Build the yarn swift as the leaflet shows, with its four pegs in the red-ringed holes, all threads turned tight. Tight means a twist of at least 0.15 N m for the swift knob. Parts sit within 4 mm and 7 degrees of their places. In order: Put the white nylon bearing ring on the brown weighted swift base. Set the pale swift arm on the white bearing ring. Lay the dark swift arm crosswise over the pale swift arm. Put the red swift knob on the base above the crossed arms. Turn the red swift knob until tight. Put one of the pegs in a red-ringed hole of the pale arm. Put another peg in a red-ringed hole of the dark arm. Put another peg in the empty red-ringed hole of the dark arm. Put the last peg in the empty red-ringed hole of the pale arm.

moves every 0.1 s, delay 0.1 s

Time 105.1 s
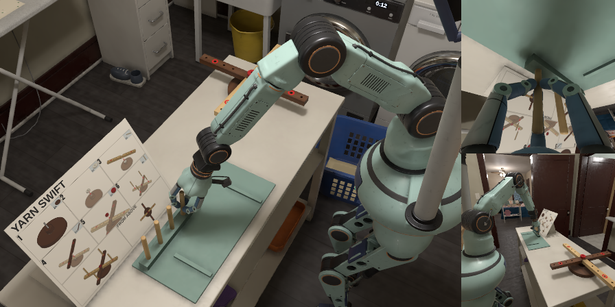C549 R468773441466594495469483407008t500489646i510506646m489506646e548653458

R500478505501500490500
R504478512500501495500
R510480524500503498500
R516483535500505499500
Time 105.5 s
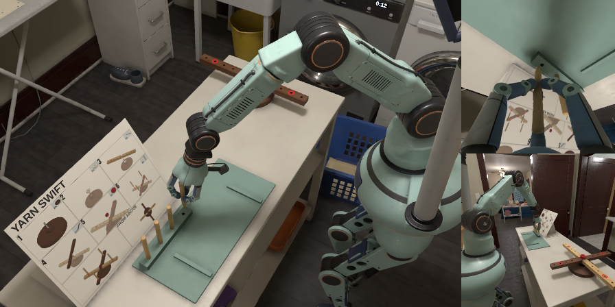C549 R470764446475597496465487407008t500489646i510506646m489506646e551648461

R518486543500507500500
R520489547500507499500
R520491548500508498500
R520492549500509498500
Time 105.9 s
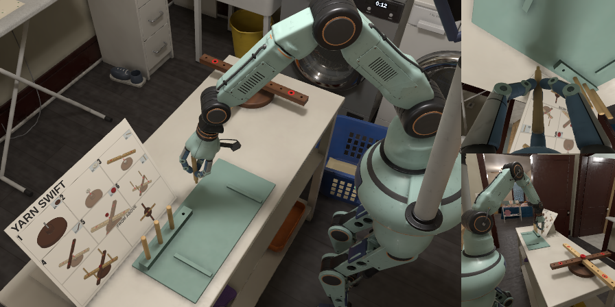C549 R479759466476597498455487412008t500489646i510506646m489506646e558640470

R520493548500510499500
R520493547501510499500
R521493548501510498500
R521494549500511498500
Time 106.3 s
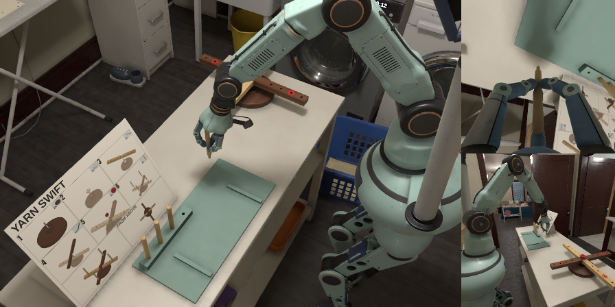C549 R488756487477597502442488419008t500489646i510506646m489506646e565635478

R521495549500512499500
R521495548501512499500
R520495547501512499500
R520495547501512499500
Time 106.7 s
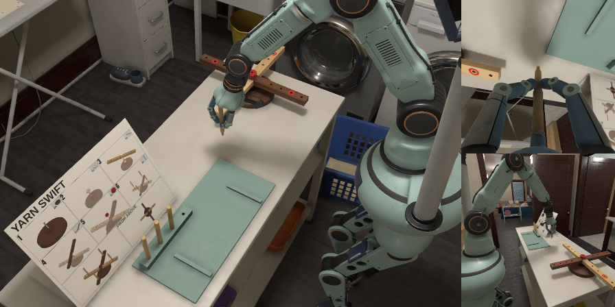C549 R498754509479598505428489431008t500489646i510506646m489506646e570633486

R520495548500512499500
R520496548500512499500
R521496549501513499500
R521496548501513500500
